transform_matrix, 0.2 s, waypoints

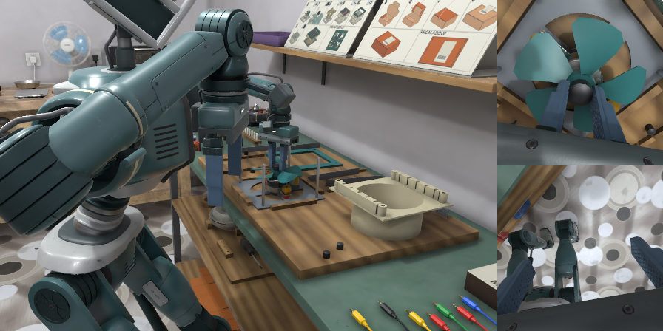R 300 -268 1099, 0 0 -100, 0 -100 0, 110. L 303 368 911, -1 -1 -100, -89 47 0, 26. Base. Camera 441 -858 1333, -17 93 -33, 98 18 1
right matrix: 1.000 0.000 0.000 0.300 0.000 -1.000 0.001 -0.268 0.000 -0.001 -1.000 1.099; gripper: 0.110
left matrix: -0.465 -0.885 -0.005 0.303 -0.885 0.465 -0.012 0.368 0.013 -0.001 -1.000 0.911; gripper: 0.026
base: 0.000 0.000 0.000

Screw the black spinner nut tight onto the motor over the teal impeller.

left matrix: -0.980 -0.199 0.004 0.303 -0.199 0.980 -0.007 0.369 -0.002 -0.008 -1.000 0.911; gripper: 0.000
